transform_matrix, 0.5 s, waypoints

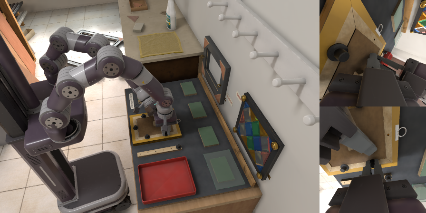R 479 -250 52, -1 -1 -100, 99 -16 -1, 13. L 487 -202 47, 28 -76 -59, 20 -55 81, 0. Base. Camera 264 -912 923, 20 68 -71, 94 -33 -5
right matrix: 0.162 0.987 -0.012 0.479 0.987 -0.163 -0.005 -0.250 -0.007 -0.010 -1.000 0.052; gripper: 0.013
left matrix: 0.938 0.204 0.279 0.487 0.345 -0.554 -0.758 -0.202 0.000 0.807 -0.590 0.047; gripper: 0.000
base: 0.000 0.000 0.000

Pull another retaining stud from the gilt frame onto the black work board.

right matrix: 0.163 0.987 -0.003 0.482 0.987 -0.163 -0.008 -0.273 -0.008 -0.001 -1.000 0.087; gripper: 0.000
left matrix: 0.941 0.209 0.266 0.487 0.338 -0.585 -0.737 -0.202 0.001 0.784 -0.621 0.034
